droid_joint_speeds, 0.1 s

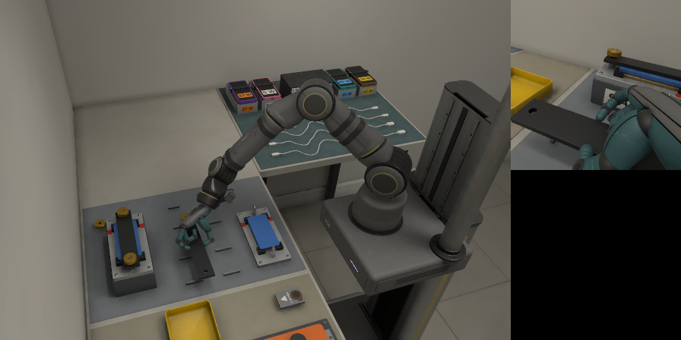R joints 43 46 21 98 -114 -36 107, 548 -58 59, 0 61 -79, 100 2 2, 22, tips 13 15 91, 15 62 92, 5 37 53. Torso joints 558. Base. Camera 691 717 988, -27 -72 -64, -95 32 4

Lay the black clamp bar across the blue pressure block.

[0.48, -0.50, 0.07, 0.76, 0.11, -0.17, -0.38, 0.91, 0.000, 0.000, 0.000, 0.000, 0.000, 0.000, 0.000, 0.000, 0.000, -0.002, 0.000, 0.000, 0.00]
